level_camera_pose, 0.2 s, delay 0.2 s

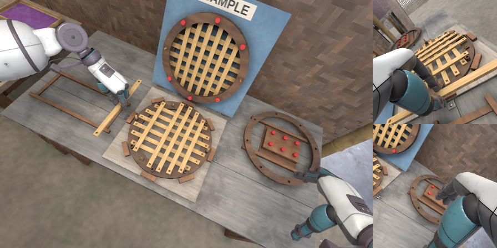R 343 452 43, 0 100 0, 37 0 93, 119, tips 21 -14 152, 30 130 154, 6 130 155. L -176 626 416, 7 100 -4, -92 8 39, 0, tips 29 -46 154, 31 -78 157, 7 -50 81. Base. Camera 729, 12 87 47, 99 -13 0
R586613261500600500537500593119t500500500i500500500m500500500 L456656354507600496408508539000t500500500i500500500m500500500 B500500500

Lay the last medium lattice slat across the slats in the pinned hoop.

L480656344508600496408509539000t501490497i499510497
